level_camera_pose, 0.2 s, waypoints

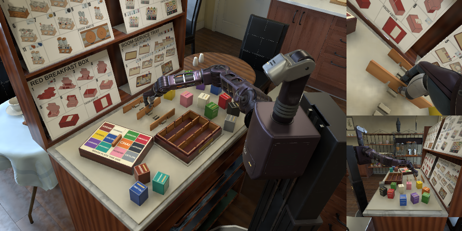R -99 929 1189, 0 100 0, -75 0 66, 0, tips 12 32 104, 20 44 106, 5 45 105, -9 34 52, -17 33 47. Base. Camera 994, 2 64 77, 100 -3 0
R475732547500600500425500566000t500500500i500500500m500500500r500500500l500500500 B500500500

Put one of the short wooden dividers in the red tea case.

R478722544500600500419500558000t502514495i498492497m500495497r500500499l500500499
